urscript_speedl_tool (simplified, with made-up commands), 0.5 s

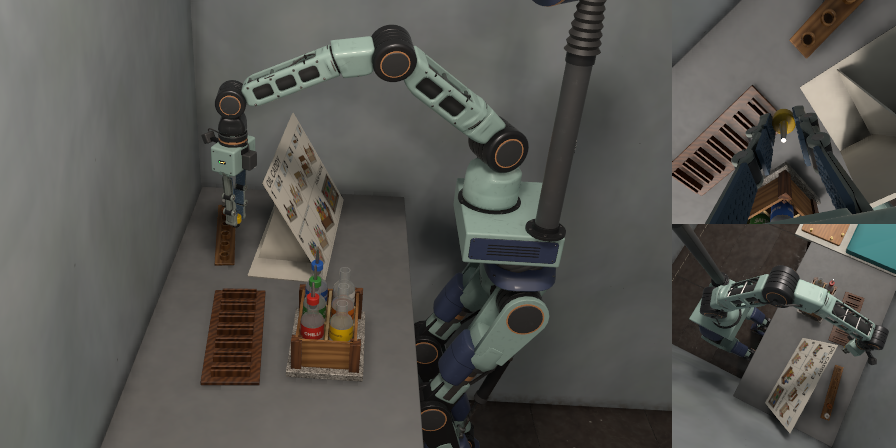R -198 914 1563, 0 100 1, 42 -1 91, 24. Base. Camera 1110, 2 51 86, 100 -4 0

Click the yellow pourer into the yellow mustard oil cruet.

speedl(in_tool([-0.200, -0.115, -0.065, 0.00, -0.01, -0.39]), a=5)
rq_move(254)
set_base([0.000, 0.000, 0.000])
